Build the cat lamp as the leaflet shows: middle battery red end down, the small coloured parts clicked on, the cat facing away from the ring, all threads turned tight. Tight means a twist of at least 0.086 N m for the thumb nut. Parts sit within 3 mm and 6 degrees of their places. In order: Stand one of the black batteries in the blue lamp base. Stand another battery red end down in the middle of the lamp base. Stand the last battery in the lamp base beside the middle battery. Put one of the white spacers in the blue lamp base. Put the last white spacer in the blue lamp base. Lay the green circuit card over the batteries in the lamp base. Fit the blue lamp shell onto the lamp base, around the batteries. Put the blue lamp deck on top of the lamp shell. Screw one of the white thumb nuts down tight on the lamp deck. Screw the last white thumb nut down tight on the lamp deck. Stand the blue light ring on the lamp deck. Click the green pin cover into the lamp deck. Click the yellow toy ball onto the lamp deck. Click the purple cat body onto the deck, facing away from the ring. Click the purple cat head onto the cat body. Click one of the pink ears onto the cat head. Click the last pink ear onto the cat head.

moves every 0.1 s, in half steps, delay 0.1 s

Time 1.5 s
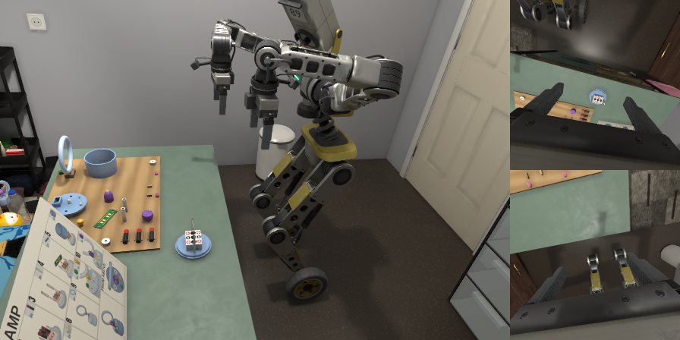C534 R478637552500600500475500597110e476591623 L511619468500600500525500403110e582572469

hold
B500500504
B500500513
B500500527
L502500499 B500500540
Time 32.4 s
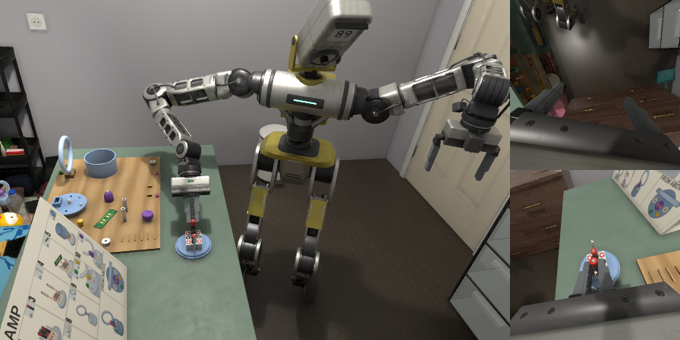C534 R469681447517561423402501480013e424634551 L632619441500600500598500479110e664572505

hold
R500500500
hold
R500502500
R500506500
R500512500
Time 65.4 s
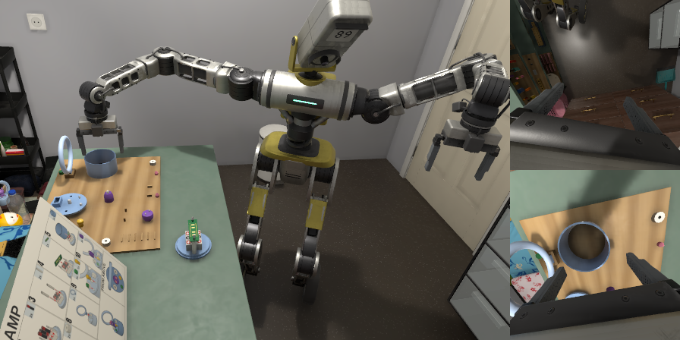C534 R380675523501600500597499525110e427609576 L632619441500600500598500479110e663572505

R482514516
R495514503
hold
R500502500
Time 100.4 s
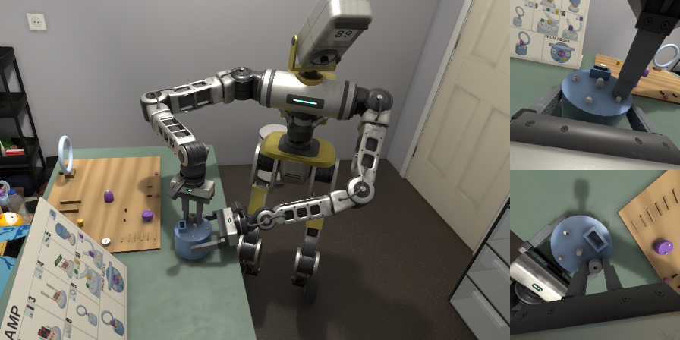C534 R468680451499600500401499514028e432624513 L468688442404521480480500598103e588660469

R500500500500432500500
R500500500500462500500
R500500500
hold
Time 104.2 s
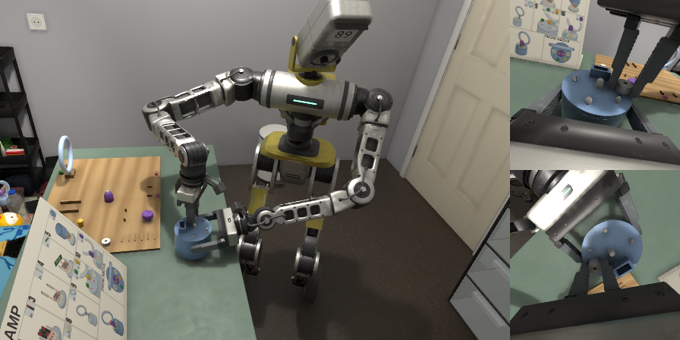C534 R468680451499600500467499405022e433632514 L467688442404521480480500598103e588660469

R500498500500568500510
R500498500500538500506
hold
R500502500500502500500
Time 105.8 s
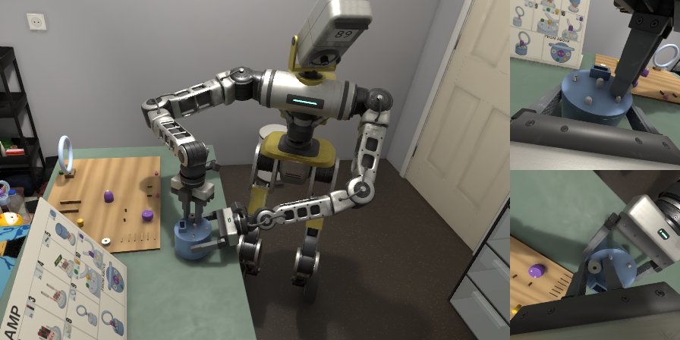C534 R468680451499600500594501465028e433629514 L468688442404521480480500598103e588660469

R500500500500386500500
R500500500500386500500
R500498500502386499500
R500500500502388499500e497486499
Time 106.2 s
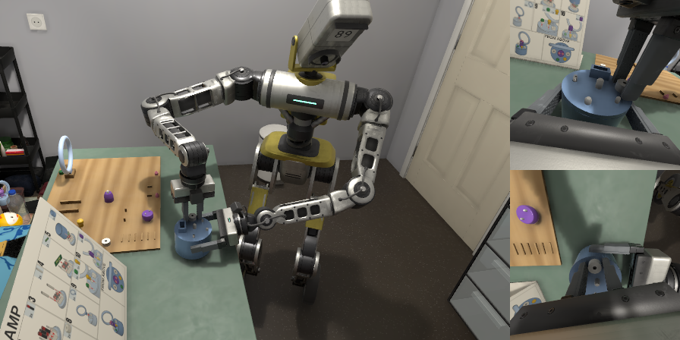C534 R468680451499600500587501549028e432628513 L467688442404521480480500598103e588660469

R500500500500388500500
R500500500500386500500
R500500500503386501500
R500500500503386501500
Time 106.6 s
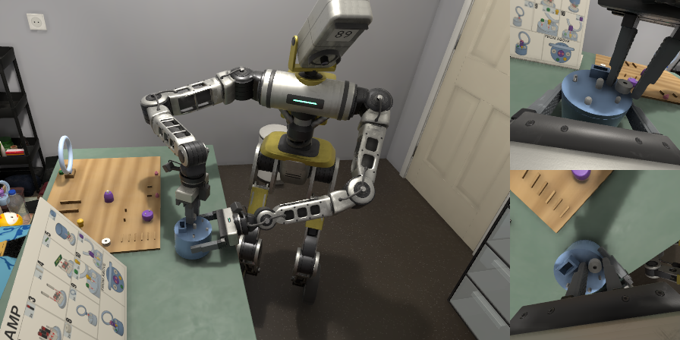C534 R468680451499600500519500598028e432626513 L468688442404521480480500598103e588660469

R500500500500386500500
R500500500500388500500
R500500500501388502500
R500500500503386501500
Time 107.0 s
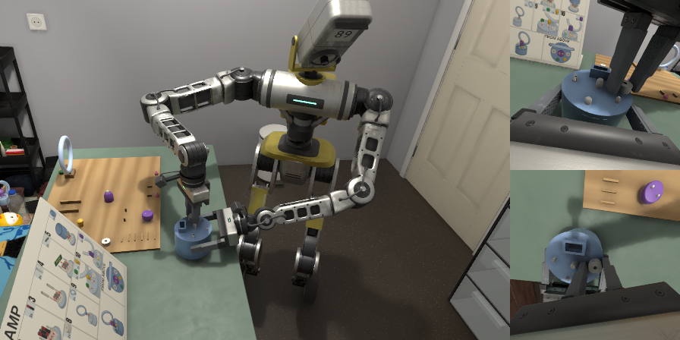C534 R468680451499600500438500578028e432625513 L467688442404521480480500598103e588660469

R500500500502386499500
R500500500502386499500
R500500500501390502500
R500500500500408500500
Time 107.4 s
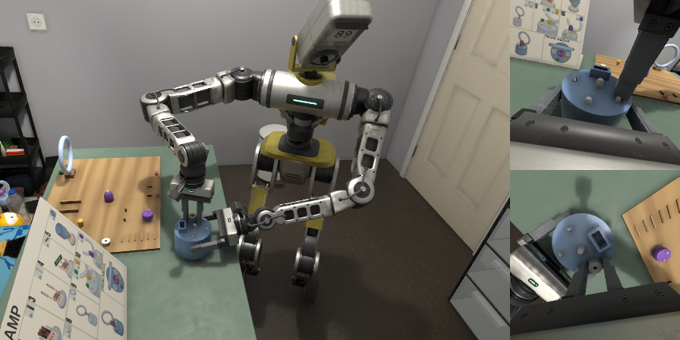C534 R468680451499600500400499504028e432624513 L468688442404521480480500598103e588660469

R500500500500432500500
R500500500500464500500
R500500500500488500500
hold
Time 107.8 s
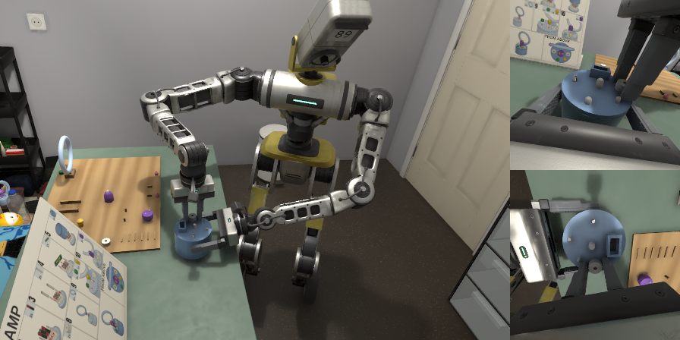C534 R468680451499600499407499462028e432624513 L468688442404521480480500598103e588660469

hold
R500500500501500502490
hold
hold
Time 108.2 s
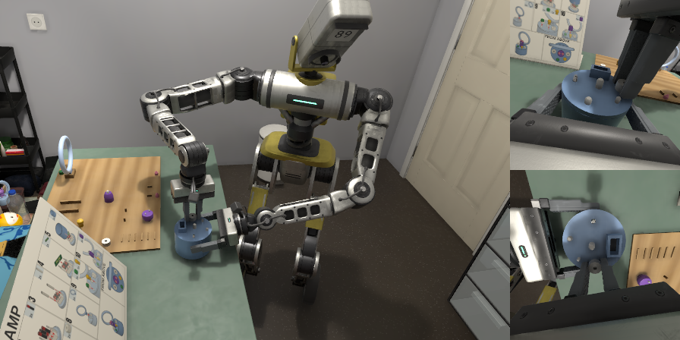C534 R468680451498600500408499462022e432624513 L467688442404521480480500598103e588660469

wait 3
R500500500499548498500e498494501
R500500500499598498500
R500500500500612500500
R502500499498612501500
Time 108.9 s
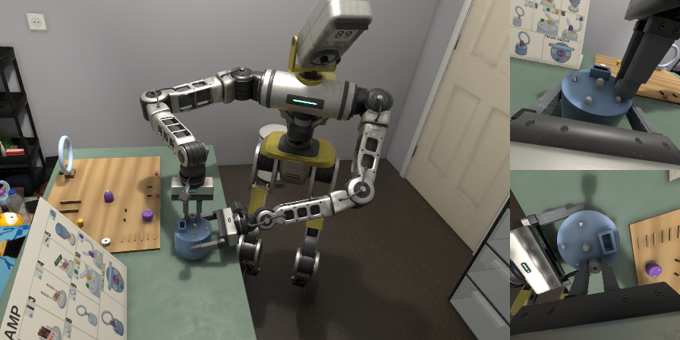C534 R468680451499600500400499497022e432623513 L467688442404521480480500598103e588660469

R502500499498614501500
R500500500497614499500
R500498500497614499500
R500498500497614499500
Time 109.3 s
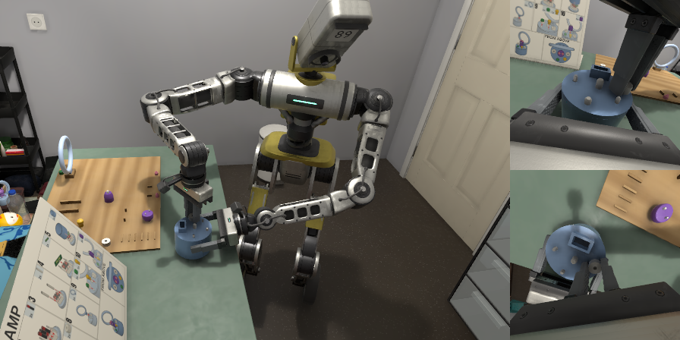C534 R468680451499600500433499574022e432625513 L468688442404521480480500598103e588660469

R502498499497612499500
R502498499497612499500
R502498499498614501500
R499500498498614501500
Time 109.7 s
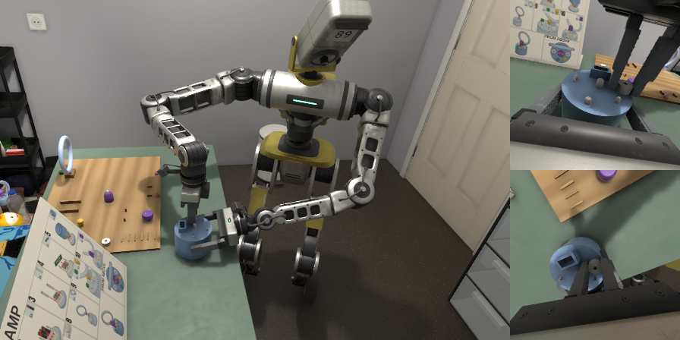C534 R468680451499600500512500599022e432626513 L467688442404521480480500598103e588660469

R499500498497614499500e500498500
R502500499497614499500
R502498499497612499500
R502498499498612501500
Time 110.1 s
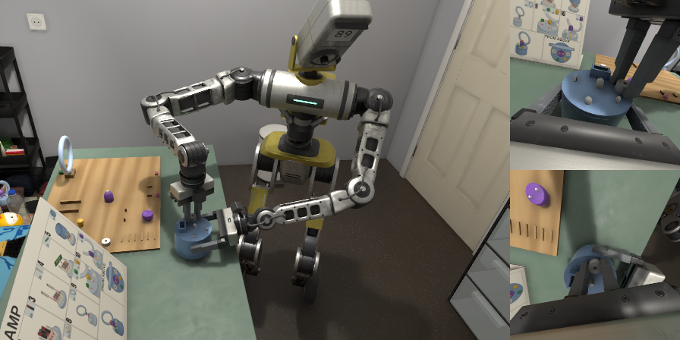C534 R468680451499600500584501555022e432627513 L468688442404521480480500598103e588660469

R500498500498614501500
R500500500497614499500
R500500500497614499500
R499498498500614500500
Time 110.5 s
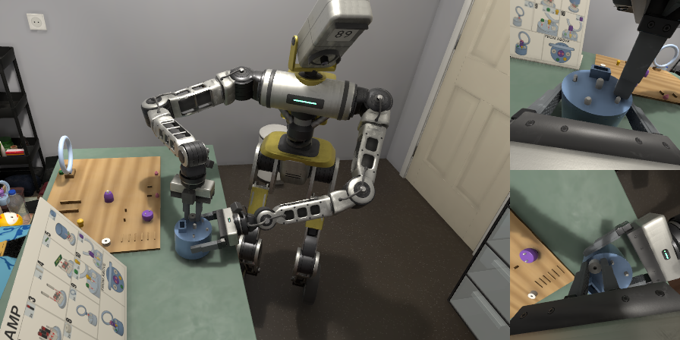C534 R468680451499600500596501472022e433629514 L468688442404521480480500598103e588660469

R499498498500612500500
R500498500498612501500
R500498500498614501500
R500498500497614499500e500502500
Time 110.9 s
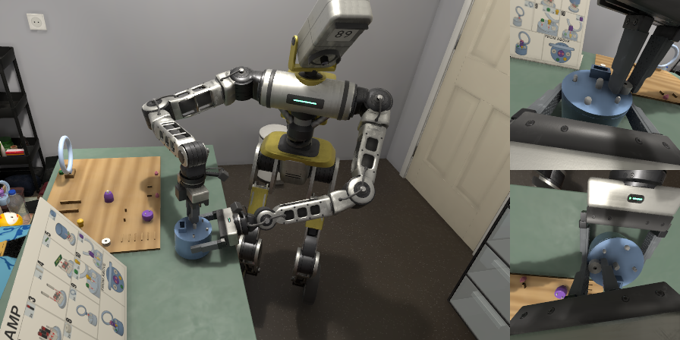C534 R468680451499600500541501409022e433631513 L467688442404521480480500598103e588660469

R500498500497614499500
R500498500498610501500
R500498500500592500500
R500498500500568500510
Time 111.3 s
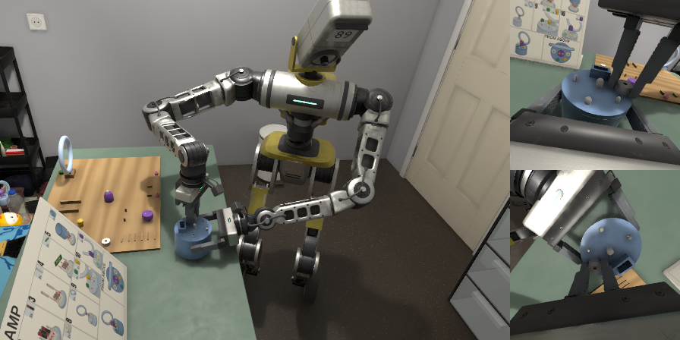C534 R468680451499600500458499409022e433632514 L467688442404521480480500598103e588660469

R500498500500538500506
hold
hold
R500502500500492500500
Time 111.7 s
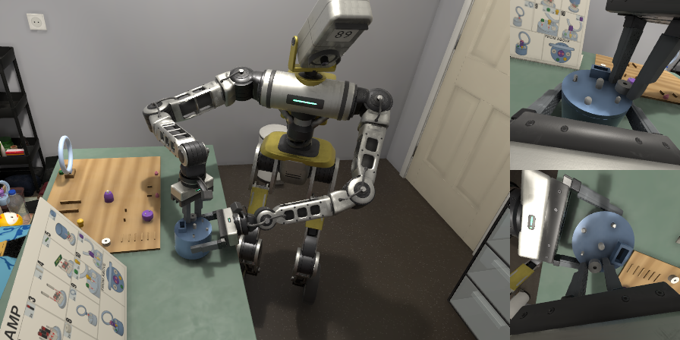C534 R468679451499600500431499427028e434633513 L468688442404521480480500598103e588660469

R500502500500452500500
R500500500500408500500
R500498500500390500500
R500500500502388499500
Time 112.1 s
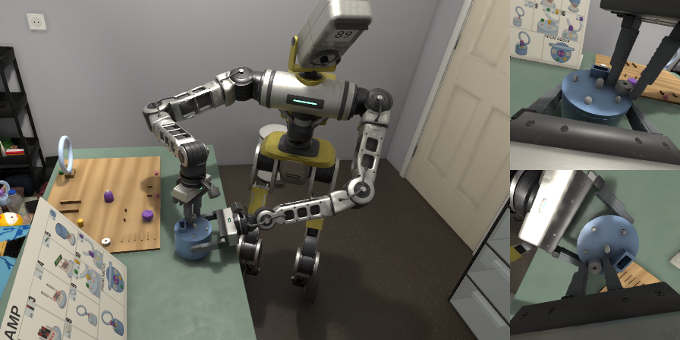C534 R468680451499600500461499408028e433632514 L468688442404521480480500598103e588660469

R500500500503386501500
R500500500501386502500
R500500500500386500500
R500500500500386500500
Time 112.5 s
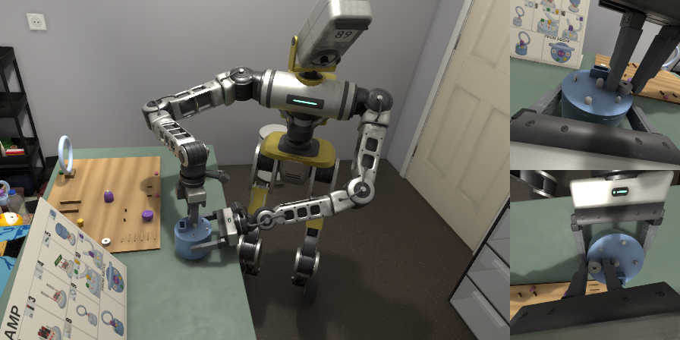C534 R468680451499600500545501411028e433630513 L468688442404521480480500598103e588660469

R500500500502386499500e497486499
R500500500502388499500
R500500500500388500500
R500500500500386500500
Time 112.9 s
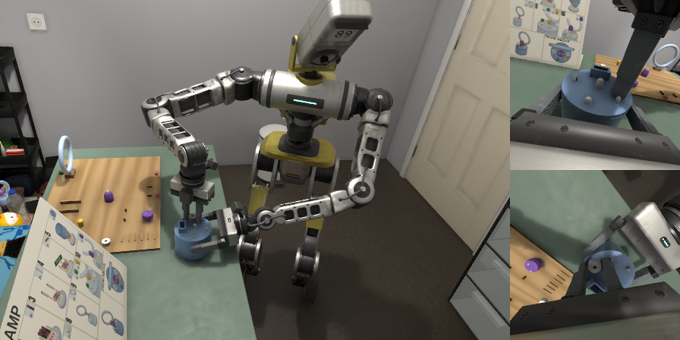C534 R468680451499600500597501476028e433628513 L468688442404521480480500598103e588660469

R500500500501386502500
R500500500501386502500
R500500500502386499500
R500500500502388499500
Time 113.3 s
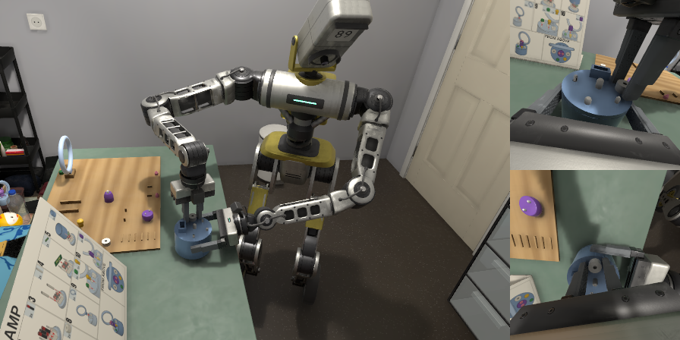C534 R468680451499600500581501559028e432627513 L468688442404521480480500598103e588660469

R500500500500388500500
R500500500501386502500
R500500500503386501500
R500500500502386499500
